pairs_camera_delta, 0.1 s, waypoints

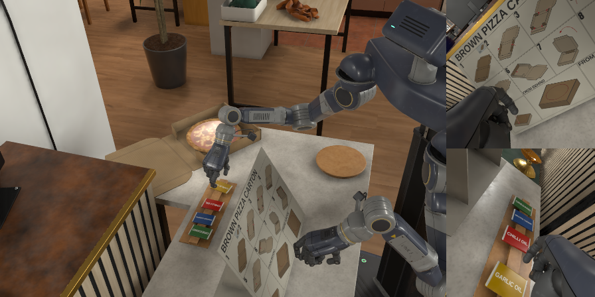R -9 115 1594, 5 78 62, -49 56 -67, 38, tips 15 11 113, 15 83 114, 6 44 75, -10 40 66, -21 39 60. L 243 297 1181, -4 81 59, 99 13 -11, 38, tips 15 -10 113, 15 -83 114, 6 -44 74, -10 -40 66, -21 -39 59. Base. Camera 1121, -5 -78 -62

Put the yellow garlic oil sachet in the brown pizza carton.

R: position x=+2 y=+8 z=+6 rotation rx=-0.2 ry=+0.4 rz=+0.5 grip=-1 thumb thumb_x=+0 thumb_y=+1 thumb_z=-1 index index_x=+0 index_y=+0 index_z=+0 middle middle_x=+0 middle_y=+0 middle_z=+0 ring ring_x=+0 ring_y=+0 ring_z=+1 little little_x=+0 little_y=+0 little_z=+0 | L: position x=-1 y=-1 z=+0 rotation rx=+0.3 ry=+0.1 rz=+0.3 grip=-1 thumb thumb_x=+0 thumb_y=-1 thumb_z=-1 index index_x=+0 index_y=+0 index_z=+0 middle middle_x=+0 middle_y=+0 middle_z=-1 ring ring_x=+0 ring_y=+0 ring_z=+0 little little_x=+0 little_y=+0 little_z=+0 | base forward=+1 left=+0 turn_left=+0.0
